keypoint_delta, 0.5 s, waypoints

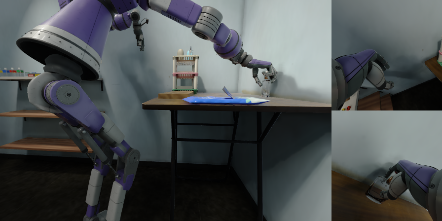R 524 -22 791, 33 94 -10, 90 -34 -26, 33, tips 15 20 124, 24 69 125, 6 67 125, -10 40 66. L -195 -295 1249, 0 100 0, -2 0 -100, 43, tips 15 -18 124, 24 -75 125, 6 -76 125, -10 -40 66. Base. Camera 806, 0 16 99, 100 0 0

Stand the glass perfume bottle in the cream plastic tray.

R500500500513495496487505504t501513498i499495498m500494498r500500497 L500500500500500496500500505t500500500m500500500r500500500 B500500500
